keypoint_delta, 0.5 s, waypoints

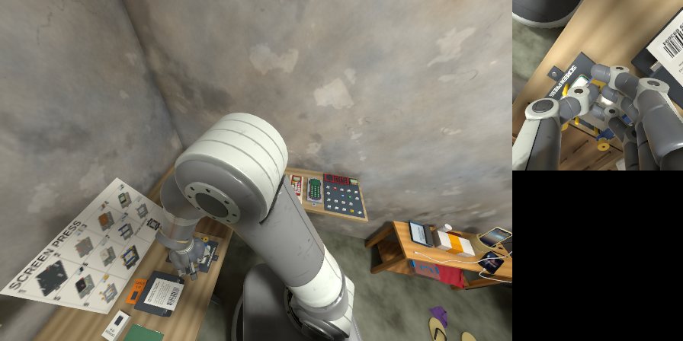R -247 753 189, -7 100 -3, -90 -8 -43, 1, tips 0 -10 174, 30 0 174, 0 15 178, -30 -1 174. Base. Camera 831, 0 74 67, 100 0 0

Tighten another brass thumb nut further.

R498502489494500500506501539t500520489i500496499m500486494r500497498 B500500500
